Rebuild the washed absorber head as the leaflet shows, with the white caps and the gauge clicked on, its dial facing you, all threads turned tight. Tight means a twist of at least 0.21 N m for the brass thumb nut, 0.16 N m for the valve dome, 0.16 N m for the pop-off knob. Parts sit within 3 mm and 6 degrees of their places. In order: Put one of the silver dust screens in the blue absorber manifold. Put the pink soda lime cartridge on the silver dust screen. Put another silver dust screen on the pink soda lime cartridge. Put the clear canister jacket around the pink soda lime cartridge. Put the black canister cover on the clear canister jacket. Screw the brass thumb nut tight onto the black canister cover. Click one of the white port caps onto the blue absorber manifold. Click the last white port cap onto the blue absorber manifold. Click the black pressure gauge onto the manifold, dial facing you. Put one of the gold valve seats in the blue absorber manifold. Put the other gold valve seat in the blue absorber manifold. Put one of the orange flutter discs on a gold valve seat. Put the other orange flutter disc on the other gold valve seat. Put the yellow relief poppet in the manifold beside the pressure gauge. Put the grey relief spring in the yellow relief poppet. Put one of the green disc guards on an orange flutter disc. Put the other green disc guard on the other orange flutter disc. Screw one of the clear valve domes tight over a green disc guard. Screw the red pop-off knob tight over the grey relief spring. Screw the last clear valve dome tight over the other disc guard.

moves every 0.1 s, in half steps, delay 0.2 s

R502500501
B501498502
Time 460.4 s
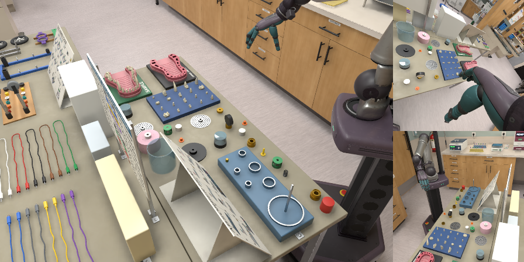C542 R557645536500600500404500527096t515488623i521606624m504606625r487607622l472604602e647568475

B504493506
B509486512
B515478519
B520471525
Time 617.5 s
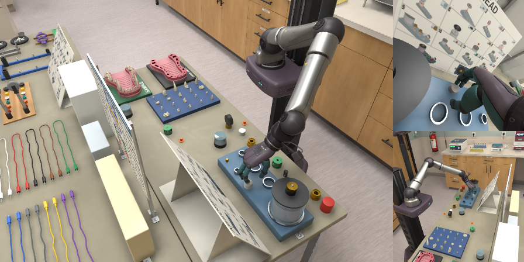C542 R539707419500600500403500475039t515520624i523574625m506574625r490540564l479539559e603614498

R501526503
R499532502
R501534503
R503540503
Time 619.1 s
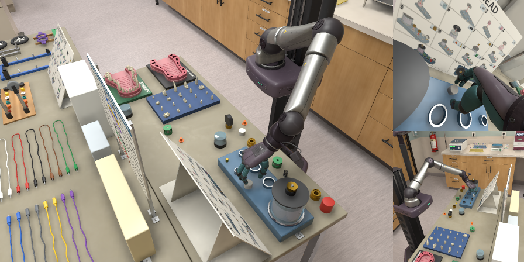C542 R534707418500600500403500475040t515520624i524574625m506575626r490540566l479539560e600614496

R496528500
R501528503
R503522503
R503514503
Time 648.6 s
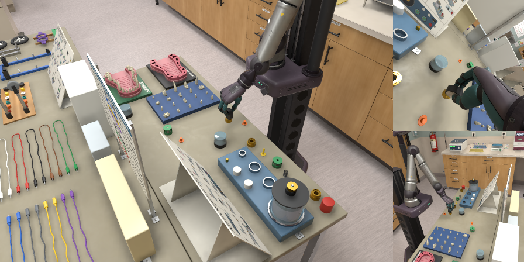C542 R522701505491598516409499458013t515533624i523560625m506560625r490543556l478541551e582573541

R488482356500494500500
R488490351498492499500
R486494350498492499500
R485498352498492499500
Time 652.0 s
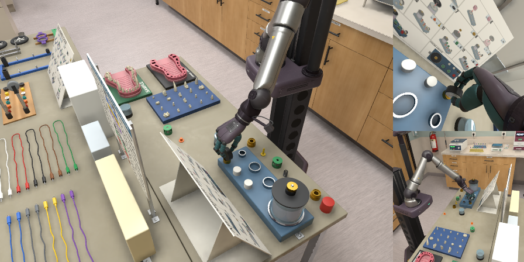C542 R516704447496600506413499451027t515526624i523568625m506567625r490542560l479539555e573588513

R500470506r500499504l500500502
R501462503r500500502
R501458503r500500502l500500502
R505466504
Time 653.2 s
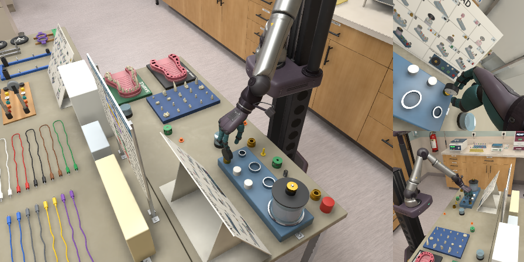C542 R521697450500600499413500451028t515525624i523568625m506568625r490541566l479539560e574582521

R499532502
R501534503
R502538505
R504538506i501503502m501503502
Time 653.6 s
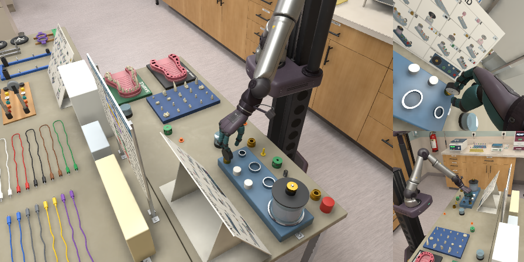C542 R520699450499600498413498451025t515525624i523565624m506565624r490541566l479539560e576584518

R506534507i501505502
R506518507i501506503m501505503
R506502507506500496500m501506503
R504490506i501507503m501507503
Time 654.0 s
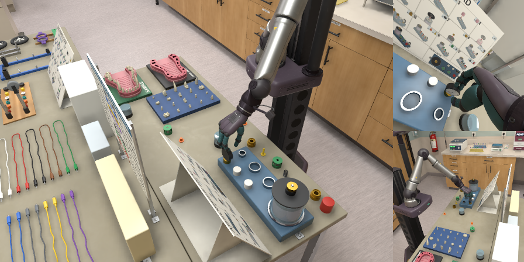C542 R520699450498600497412497452025t515525625i523565624m506565624r490541566l479539560e577585518

R501480503
R493478497i501505502
R481480493i500501500m499500500
R476490490i500497499m499497499
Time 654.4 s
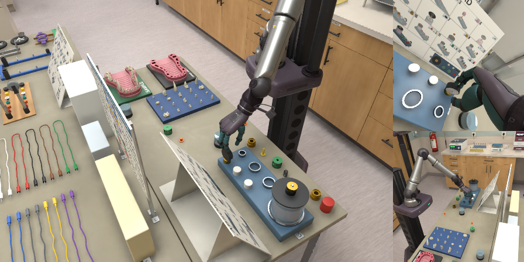C542 R520697450500600499412499452031t515525624i524572627m507571627r490541566l479539560e575583520

R472502489
R480516492t500501500i500498499m500498499
R489526496
R497538501
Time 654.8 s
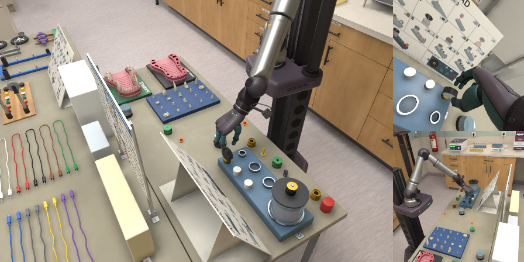C542 R516697448500600500412500452028t515526624i524568626m506568625r490541566l479539560e571584519

R503542503
R503534503
R501520503
R501508503
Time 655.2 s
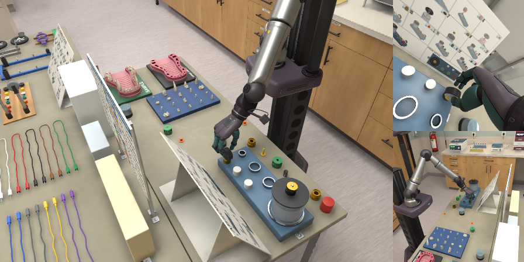C542 R516703448500600500413500452027t515526624i524568625m506568625r490541566l479539560e573587514

hold
hold
hold
Rt500505500i500495500m500495500
R501496503
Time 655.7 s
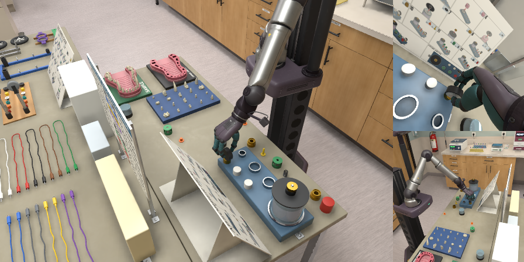C542 R516704448500600500412500452027t515526624i524568625m506568625r490541566l479539560e573588513

Rt500505500i500495500m500495500
R501498503t500504500i499494500m500495500
Rt501500500m500495500
Ri500494500m500499500
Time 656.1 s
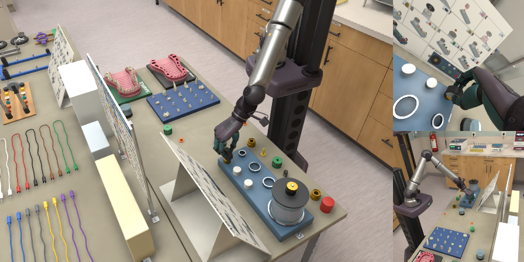C542 R516704448500600500412500452016t515531625i524562626m506562626r490541566l479539560e573588514

R501498503t500506498i500498499m500498499
R501496503t501511497i499497498m500497498r500500498l500500498
Rt501515496i499496498m500495498r500500497
Rt501513496i499495498r500500497l501500497
Rr500500497
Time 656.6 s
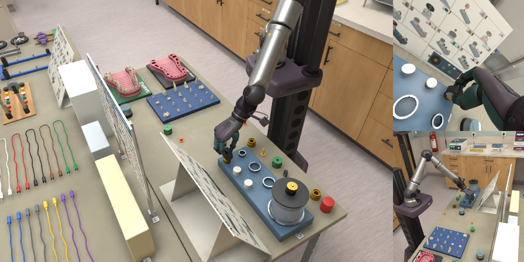C542 R516704448500600500412500452014t515532624i524560625m507561625r490541564l479539558e573588514

Rm499494497r500500497l501501497
Rt501512497r500500497
hold
Rm500495498r500500497l500500498
hold
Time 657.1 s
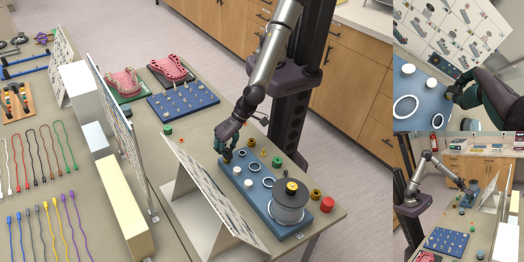C542 R516704448500600500412500452014t515532624i524560625m506561625r490540560l479540554e573588514

Rt500506498i500497499m500497499r500500499
R501498503t500500499i500499500m499500500r500500502l500500501
Rt500498500i500502500m500502500r500500502
Rt500496500i500505500m500504500
R501488503t500491500i500511500m500510500r500500502l500500502
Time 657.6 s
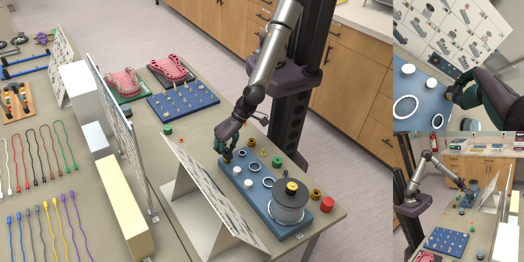C542 R516704448500600500412500452016t515530624i524561625m506562626r490540560l479540553e573587514

R501466503t500487500i500514500m500514500r500500503
R507442509500502500500r500501503
R518424520500508500500t500495500r499500503l500500502
R537434542500516500500e518458565
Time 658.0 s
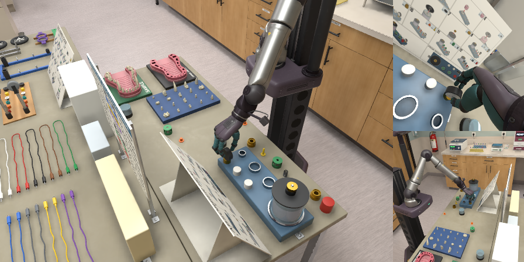C542 R516702448500600500412500452039t515519624i524574625m506574625r491540562l479540556e572585517

R561466569500528500500r500500502l500500502
R580500592500536500500l500500502
R589524602500544500500r500500501
R590538604500546500500
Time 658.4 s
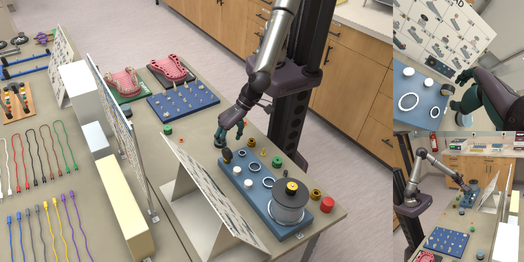C542 R522693455500600499408500461045t515517624i524576625m506577625r490540565l478540558e578579526

R588550603502548501500
R577564593502546501500l501499501
R564582577502542501500
R543588554500536500500
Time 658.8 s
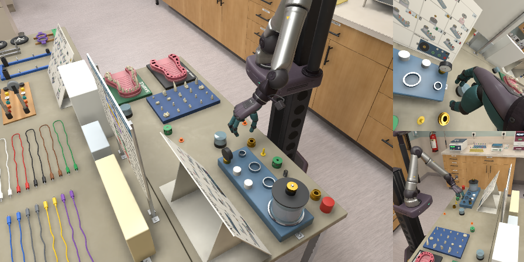C542 R537699471500600499401500485045t515516624i524576625m506577625r490540566l478540559e588579529

R526582532500526500500
R511560517
R503534508
hold
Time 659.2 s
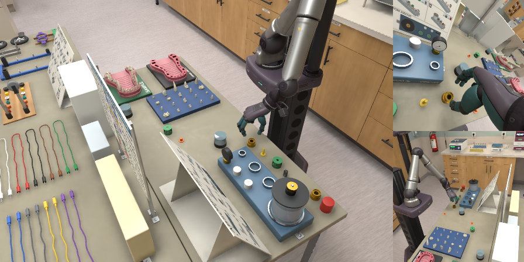C542 R544712479499600499400499504045t515516624i524576625m506577625r490540566l479539560e596586520

hold
hold
hold
R499510502501502498500
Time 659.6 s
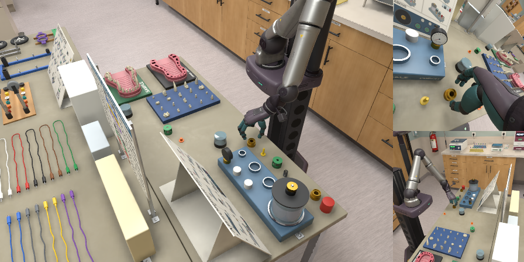C542 R544715479499600500400499505045t515516624i524576625m506577625r490540566l479539560e596588519

R499520502
R499528502
R501528503
R501520503
hold
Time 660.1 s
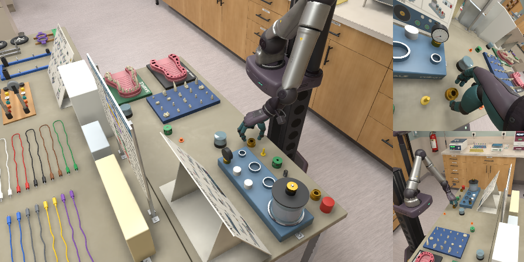C542 R544720480500600500400500506045t515516624i524576625m506577625r490540566l479539560e597590516

hold
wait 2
R500502500500498500500t500505500i500495500m500495500
R500506500
Rt500505500i500495500m500495500
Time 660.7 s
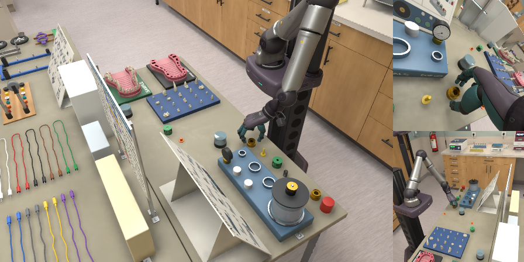C542 R544720480500600500400500506045t515517624i524576625m506577625r490540566l479539560e598591515

Rt500505500i500495500m500495500
Ri500495500m500495500
Rt500504500i500495500m500495500
Rt500505500i500495500m500495500
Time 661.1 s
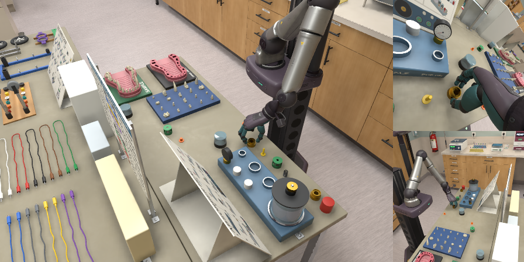C542 R544721479500600500400500505031t515523625i524569625m506570625r490540566l479539560e598592514

Rt500505500i500495500m500495500
Rt500502500i499499500m500499500
R499498502t501507498i499498499m500498498r500500499l500500499
R499494502t501513496i499495498m500495497r500500497l500500497
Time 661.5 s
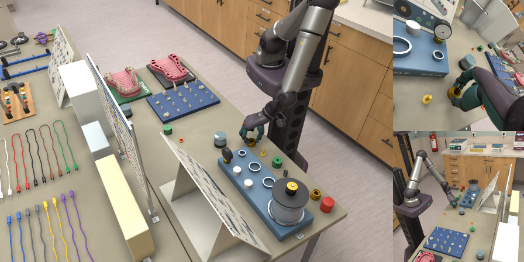C542 R544721479500600500400500505025t515525625i524565626m506565626r490540566l479539560e598592514

R499490502t502515496i499493498m500493497l501500497
R499484502t501514496r500500497l501501497
R499478502i499492498r500500497l501501497
R499474502
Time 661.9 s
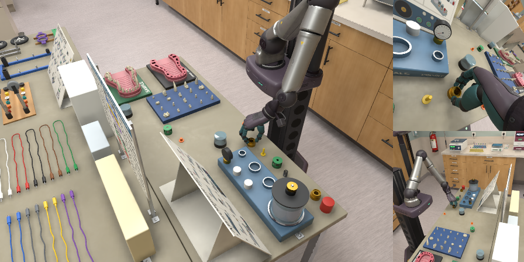C542 R544721479500600500400500505023t515527624i524565625m506565625r490540563l479539557e598591515

R499472502m500493498r500500497l500500498
R501480503
R501488503r500501497l500500498
hold
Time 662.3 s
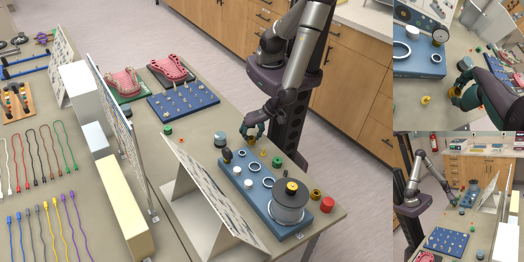C542 R544716479500600500400500505023t515527624i524565625m506565625r490540560l479540554e596588518

hold
R499498502r500501498l500501499
hold
hold
R500478494500496500500r499502499l500501499
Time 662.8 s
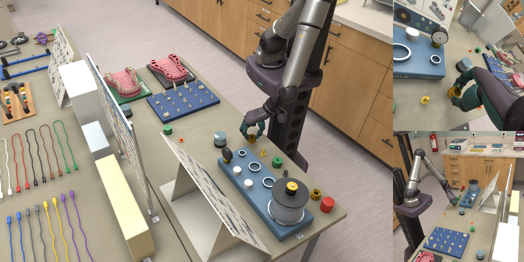C542 R544716479500600500400500505023t515527624i524565625m506565625r490542556l478541551e596588518

R503458482500490500500
R507444449499480502500
R511444416499472502500
R515456386499466502500
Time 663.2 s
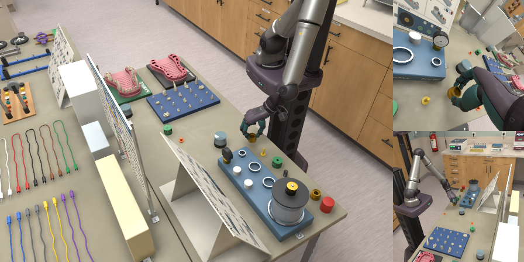C542 R545710475500600500400500499023t515527624i524565625m506565625r490543556l478542551e595585522

R515468368499462502500
R516478360497460501500
R517482358497458501500e476526456
R518484357497458501500
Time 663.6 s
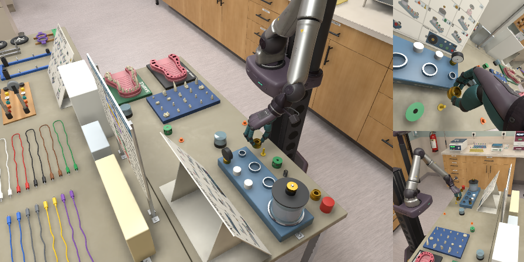C542 R547705454499600500402499478023t515527624i524565625m506565625r490543556l478542551e592586519

R517486358497458501500
R517492363497462501500
R517498374497466501500
R513512402497474501500
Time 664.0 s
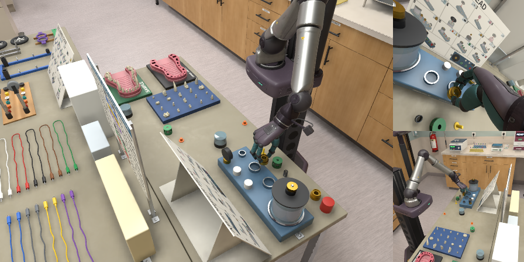C542 R550703433499600499409498459023t515527624i524565625m506565625r490543556l478542551e588591511

R509524433497482501500
R504524467
R503514486
R501504498498498499500
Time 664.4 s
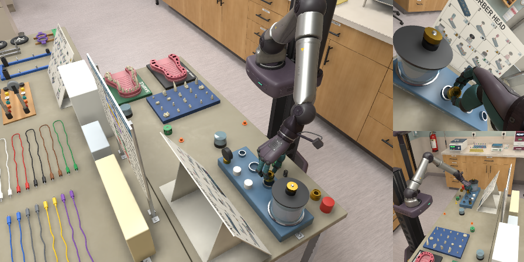C542 R551706420498600498414498448023t515527624i524565625m506565625r490543556l478542551e586597504

hold
hold
hold
R501500503
